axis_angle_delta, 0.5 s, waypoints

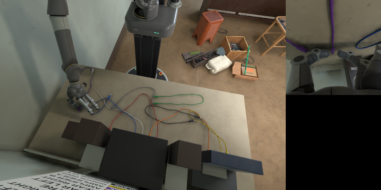R 609 -334 13, 58 5 -81, 8 99 12, 22, tips 0 -23 158, 30 125 157, 0 22 160, -30 125 157. Base. Camera 817 158 863, -42 -10 -90, -22 98 0

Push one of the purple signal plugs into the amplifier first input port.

position: -0.2 -0.1 -0.7; rotation: -0.35 -0.14 -0.93 0.2; gripper: 1.4; thumb: 0.0 0.5 0.0; middle: 0.0 -0.4 0.0; ring: 0.0 0.0 0.0
base: 0.0 0.0 0.0
